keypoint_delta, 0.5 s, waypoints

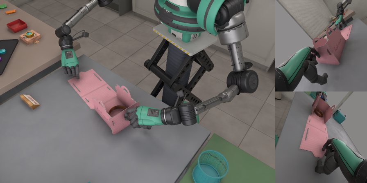R -304 765 817, 3 100 -9, 32 -10 -94, 21, tips 17 22 105, 17 72 108, 6 44 74, -10 41 66, -22 40 59. L -11 722 501, -46 88 9, 87 47 -17, 42, tips 15 -8 118, 14 -86 118, 6 -44 74, -10 -40 66, -22 -39 60. Base. Camera 762, 0 73 68, 100 0 0

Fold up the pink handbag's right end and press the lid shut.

R508502495499501506502500497t498498503i500501500r500500500l500500500 L497502501497497501505502499t500500500m500500501r500500500l501500500 B500500500
